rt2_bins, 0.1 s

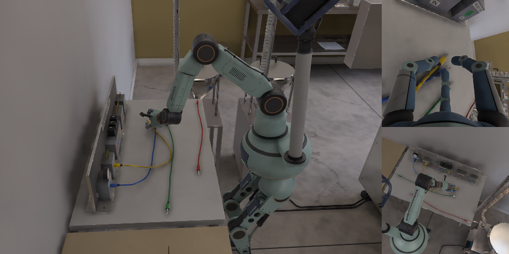R 517 -196 898, 41 -73 -55, -62 -67 42, 30, tips 0 -23 147, 19 11 147, -20 11 146. Base. Camera 437 1266 1856, -7 -82 -57, -100 7 2

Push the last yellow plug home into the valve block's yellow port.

0 131 117 126 128 128 121 202 128 128 128 128 128 128 128 128 128 128 128 128
